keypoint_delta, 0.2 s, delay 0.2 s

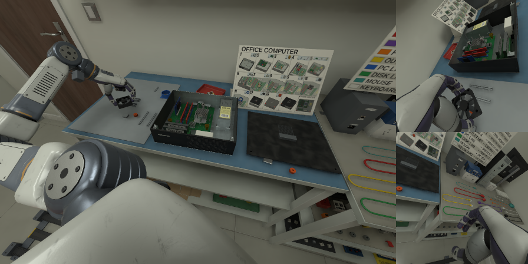R 454 320 -6, 0 100 0, 71 0 70, 37, tips 15 20 124, 24 73 125, 6 73 125, -10 40 66, -22 39 60. L -320 375 521, 0 100 0, -86 0 -51, 54, tips 15 -12 124, 24 -80 125, 7 -81 125, -10 -43 56, -22 -42 50. Base. Head 45 48. Camera 506, 0 74 67, 100 0 0

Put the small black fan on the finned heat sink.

R500500500497500496503500503t500500500i500500500m500500500r500500499l500500500 L619499508507500521494499478t501489499i499507499m500505499r500500500l500500500 B500500500 E499500
